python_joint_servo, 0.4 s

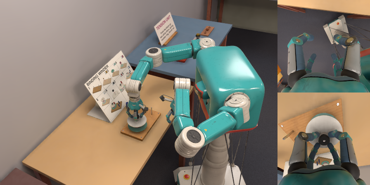R joints 88 18 -72 69 -93 90 -105, 495 3 99, 0 0 -100, 99 -12 0, 34, tips 0 -24 123, 24 0 123, 0 24 123, -24 0 124. L joints 83 58 -51 139 -76 98 27, 292 170 209, 8 -3 -100, 30 -95 6, 69, tips 0 41 123, 41 0 123, 0 -41 123, -41 0 123. Torso joints 444. Base. Camera 481 1189 1216, -1 -78 -62, -100 7 -7
right.servo_j([1.544, 0.307, -1.254, 1.201, -1.627, 1.570, -1.840])
right.gripper.move(0.034)
right.move_thumb(0.000, -0.024, 0.123)
right.move_index(0.024, 0.000, 0.123)
right.move_middle(0.000, 0.024, 0.123)
right.move_ring(-0.024, 0.000, 0.124)
left.servo_j([1.453, 1.017, -0.895, 2.420, -1.321, 1.712, 0.468])
left.gripper.move(0.069)
left.move_thumb(0.000, 0.041, 0.123)
left.move_index(0.041, 0.000, 0.123)
left.move_middle(0.000, -0.041, 0.123)
left.move_ring(-0.041, 0.000, 0.123)
torso.move(0.444)
base.move(0.000, 0.000, 0.000)

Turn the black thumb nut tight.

right.servo_j([1.549, 0.311, -1.261, 1.203, -1.618, 1.563, -2.204])
right.move_index(0.025, 0.000, 0.123)
right.move_ring(-0.023, 0.000, 0.123)
left.gripper.move(0.070)
left.move_thumb(0.000, 0.042, 0.123)
left.move_middle(0.000, -0.042, 0.123)
